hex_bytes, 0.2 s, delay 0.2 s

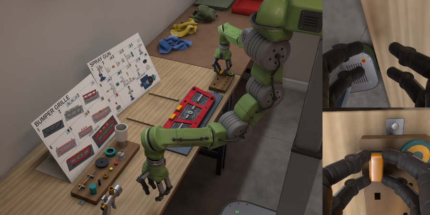R 346 1170 2003, 0 100 0, 91 0 -42, 12, tips 18 -13 146, 18 15 146, -18 13 146, -18 -14 146. L -24 1092 1003, 0 100 0, -76 0 65, 29, tips 18 23 146, 18 -23 146, -18 -23 146, -18 23 146. Base. Camera 1209, 0 58 81, 100 0 0

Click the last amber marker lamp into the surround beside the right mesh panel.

800801781800800800FFF800800800800800800800800800800800800800800800800800800C3F800800800800800800800800800800800800800800800
